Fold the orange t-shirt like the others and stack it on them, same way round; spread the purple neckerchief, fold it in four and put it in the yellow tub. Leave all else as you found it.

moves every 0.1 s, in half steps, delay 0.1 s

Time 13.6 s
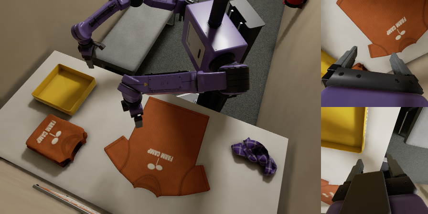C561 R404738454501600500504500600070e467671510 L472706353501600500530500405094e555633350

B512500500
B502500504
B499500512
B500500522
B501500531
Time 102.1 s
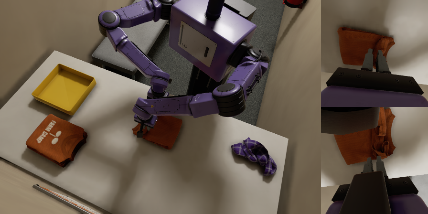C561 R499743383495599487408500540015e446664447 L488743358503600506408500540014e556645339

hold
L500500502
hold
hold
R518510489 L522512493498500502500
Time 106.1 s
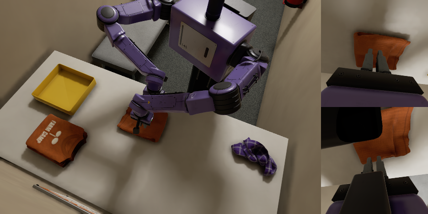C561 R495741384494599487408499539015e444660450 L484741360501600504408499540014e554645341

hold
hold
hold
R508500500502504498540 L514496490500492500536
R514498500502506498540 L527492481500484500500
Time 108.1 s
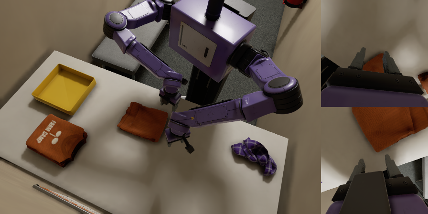C561 R515740385498600497423500563060e455656435 L522729332500600502407500463050e594628334

R526498503502510496500e510502488 L551484464498468498500
R524498503502510498500e512502486 L547484465498470498500
R522500501504510498500 L543486467498474500500
R520500501504510498500 L539488469498476500500
R518500501502508498500 L535490473498478498500
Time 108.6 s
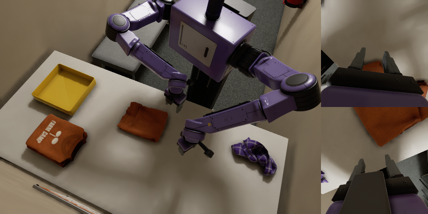C561 R520739385499600499428500569060e457656433 L533726324500600501418500443050e604627336

R512498502 L522492485
L510496494
R500500502
L500500500500500500500
hold
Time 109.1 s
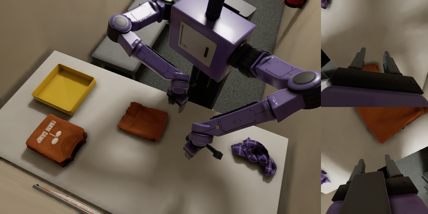C561 R523739385500600500430500572060e458656432 L538724321500600500424501435050e608626337

L500500500 B500500499
B500500495
B501500487
B501500477
L496500500 B501500468
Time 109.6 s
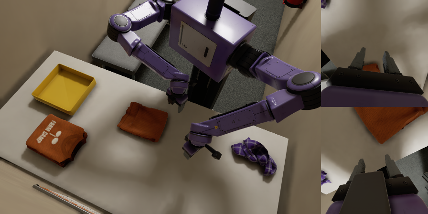C561 R522739386500600500431500573060e458656433 L536724321500600500423500436050e606626336

L496500502 B502500460
B503500452
R498500502 B503500444
L498500500 B503500438
B503500432
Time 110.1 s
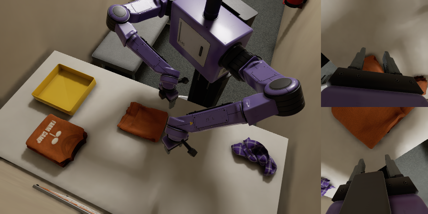C561 R509739394500600500446500584060e455656455 L511724328500600500413500451050e579626329

L498498502 B503500428
B504500424
B504500421
B504500418
B504500417
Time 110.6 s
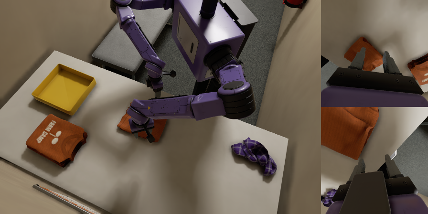C561 R494739411500600500471500596060e459656485 L477724347501600500402501478050e542626329

B504500418
B504500420
B504500422
B504500425
B504500430
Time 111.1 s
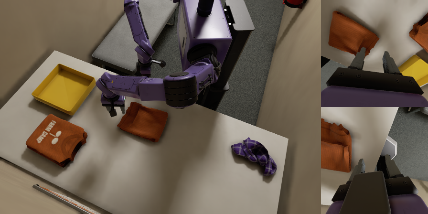C561 R483739433500600500501500600060e472656513 L447724377501600500400501508050e505626340

B503500435
B503500442
B503500449
L502500498 B502500457
B502500465
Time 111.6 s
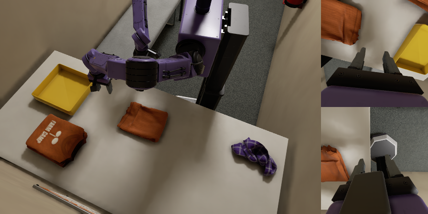C561 R479739450500600500523500597060e485656530 L432724404501600500405501530050e482626354

B502500474
B501500483
R500500498 L500500496
B507500499
B521500501
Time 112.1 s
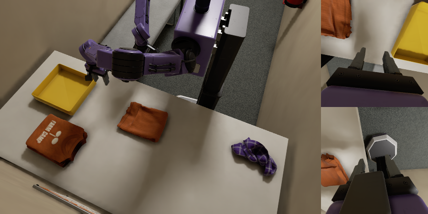C561 R479739456500600500530500595060e488656535 L429724412501600500407501536050e475626358

B537500500
R488504504 B547500499
B549500499
B543500499
B531500500
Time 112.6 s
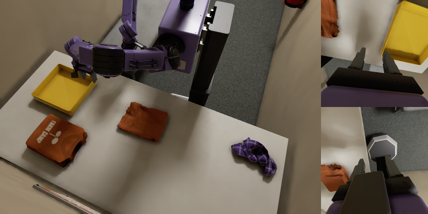C561 R457740462501600500530500595060e467656541 L407725418501600500407501536050e454626365

B514500500
B503500503
B500500509
L504498500 B501500518
B502500525
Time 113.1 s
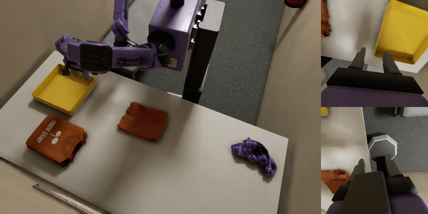C561 R453739462500600500529500596060e461656540 L404724418500600500406500535050e452626364

B504500531
R500500498 L500500498 B505500537
Le502506494 B505500544
B505500550
L502500498 B506500555
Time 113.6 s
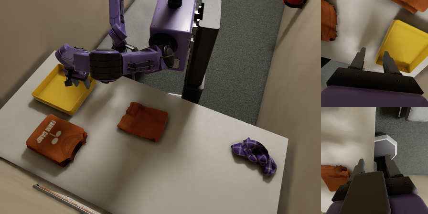C561 R451739452500600500515500599060e447656530 L408724401500600500402500522050e465627353

B507500560
B507500565
R500500498 L500500498 B507500569
B508501573
B509501577
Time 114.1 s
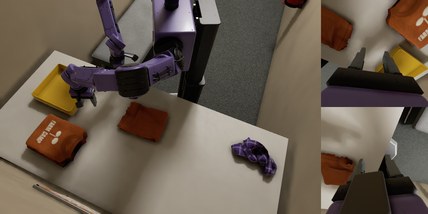C561 R450739436500600500494500600060e432656513 L420724377501600500400501501050e483627343

L500500500500498500500 B509501579
L500500500 B509501581
B509501583
B510501584
B510501584
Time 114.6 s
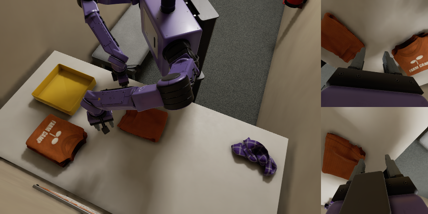C561 R457739411500600500462500592060e413656474 L447724345500600500406501467050e522627334

B509501584
B509501584
B509501583
B509501581
B509501578
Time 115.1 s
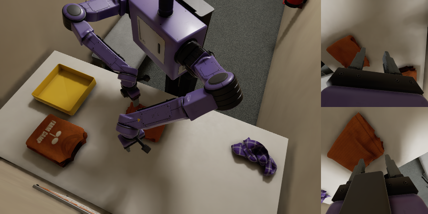C561 R471739390500600500435500576060e409656437 L482724325500600500421501439050e556627338

B509501575
B508501571
B507501567
B507501562
B506501558
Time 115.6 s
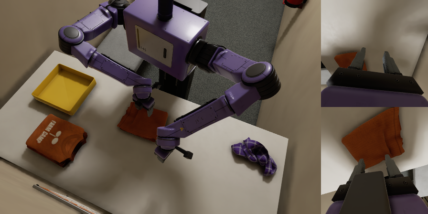C561 R485739378500600500418500557060e413656412 L512724317500600501438501422050e578627347

L498500500 B506501552
B505501547
B504501540
R498500502 B503501534
L498498502 B503501527
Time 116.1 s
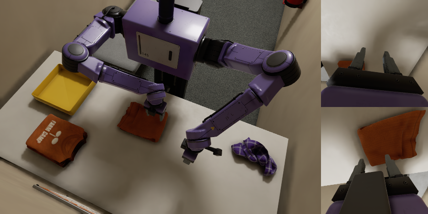C561 R499739371500600500408500540060e422656388 L537724317500600501455501411050e597627360

B502500521
R498500500 L498500500500502500500 B502500514
L498500500 B501500507
R498500500 L498500500
hold
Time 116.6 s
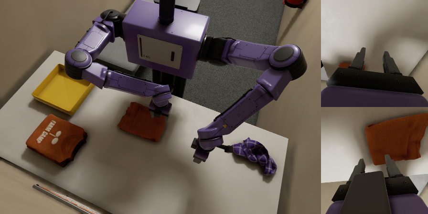C561 R503739370500600500406500534060e425656383 L544724318500600501460500409050e601627363

hold
hold
hold
R500510500500500500492
R502524500
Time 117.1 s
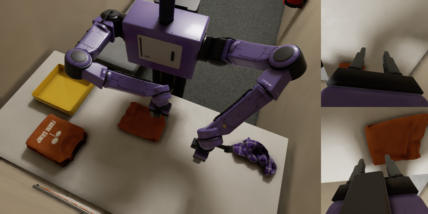C561 R503739370500600500406500534060e425656384 L544724318500600501459500409050e601627363

R502542498
R504554498e512538492
R504564498e514544492
R506570498e516548492
R504570496e512544496
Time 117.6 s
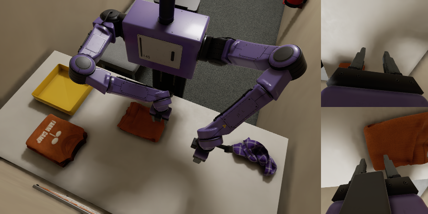C561 R504753369500600500406500534052e428664382 L544724318500600501459500409050e601627363

R504562498e514540496
R504550500e510534498
R502536500
R502520500
hold
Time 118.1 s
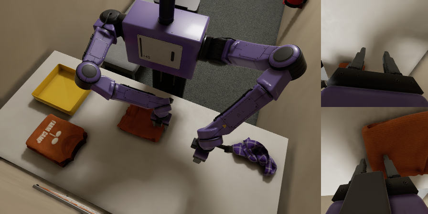C561 R504764369500600500406500534052e430672381 L544724318500600500459500409050e601627363

R500502500500498500500
R500500500
hold
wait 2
R500502500
R500504500
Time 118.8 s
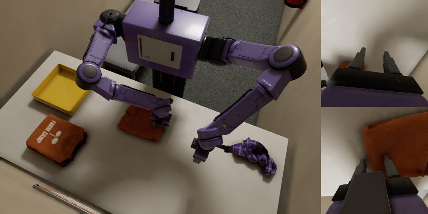C561 R505764369500600500406500534052e430672381 L544724318500600501459500409050e601627363

R500506500
R500506500
hold
R500506500
R498506500
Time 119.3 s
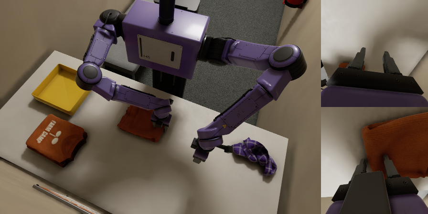C561 R505765369500600500406500534052e431672381 L544724318500600501459500409050e601627363

R498506502
R498506500
R500506500
R500506500
hold
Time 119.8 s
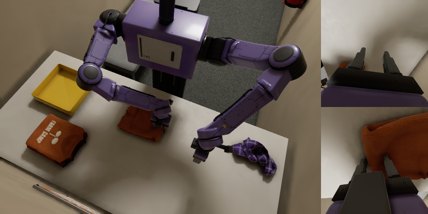C561 R505767369500600500406500533052e431673381 L544724318500600500459500409050e601627363

R500504500
R500504500500500500493
hold
hold
hold
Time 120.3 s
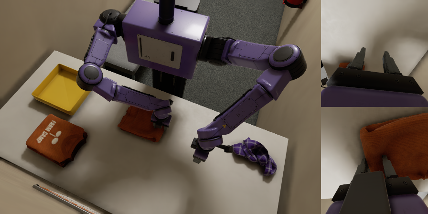C561 R504767369500600500406499533045e431673381 L544724318500600500459500409050e601627363

R500504500500500498490
R500504500500500498490
R500504500500500500503
hold
R500504500500502500490
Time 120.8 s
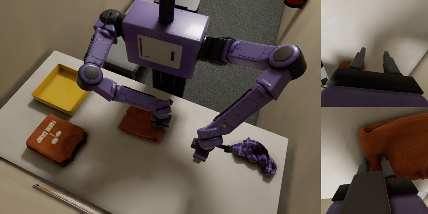C561 R505767369499600500406499533039e431673381 L544724318500600500459500409050e601627363

R500504500500502498490
R500504500498500498490
hold
hold
hold
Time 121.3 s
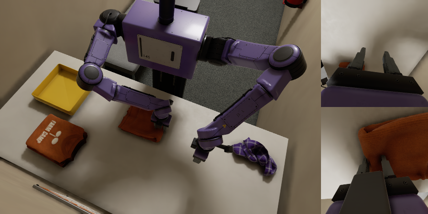C561 R505767369500600500406500534031e431673381 L544724318500600500459500409050e601627363

R500504500500500500493
hold
hold
hold
R500504498500500498492
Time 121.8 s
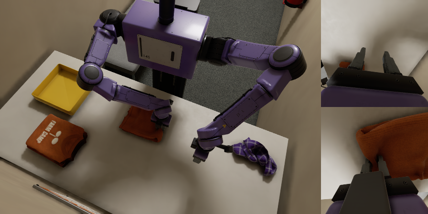C561 R504767369499600500406499533024e432673381 L544724318500600500459500409050e601627363

hold
R500504500500500498491
R502504500500502498491
R500504500500502500494
R500506498500500500494
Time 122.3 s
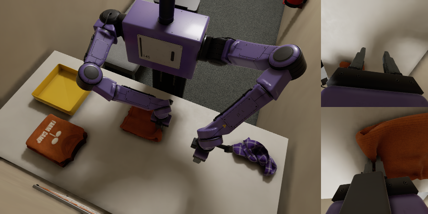C561 R504767369500600500406500534009e431673381 L544724318500600500459500409050e601627363

R500504498500500500495
R500504500500500498495
hold
hold
hold
hold
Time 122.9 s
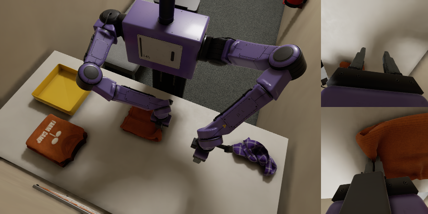C561 R504767369500600500406500534009e431673381 L544724318500600500459500409050e601627363

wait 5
R500500500
R500494500502500502500
R500486500
R500480500
R498474500500500502500
R496472502502500504500
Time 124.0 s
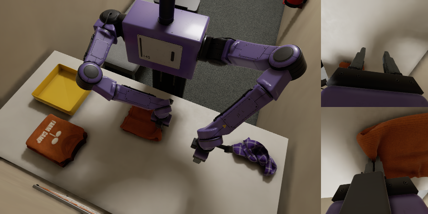C561 R504764369499600500406499534008e431670381 L544724318500600501459500409050e601627363

R494468502e498480500
R494464502502500504500e494482500
R492460502
R492458504502500504500
R490454506
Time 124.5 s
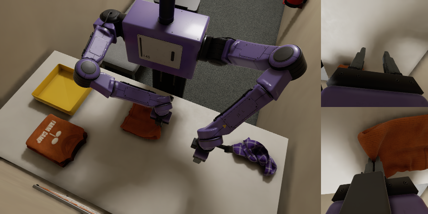C561 R503756369497600501406496534008e430664381 L544724318500600501459500409050e601627363

R490450506502500504500
R484448508e484468508
R480448507
R474448511
R472446513
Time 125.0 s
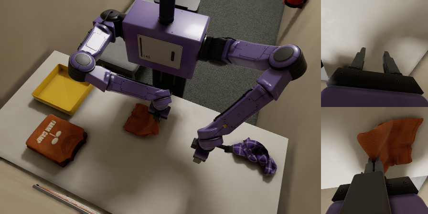C561 R499744371495600502406494534008e425656383 L544724318500600501459500409050e601627363

R468446513502500502500e467464519
R466446515e461464523
R461446517500502500500e457470527
R457448519498502496500
R453450519
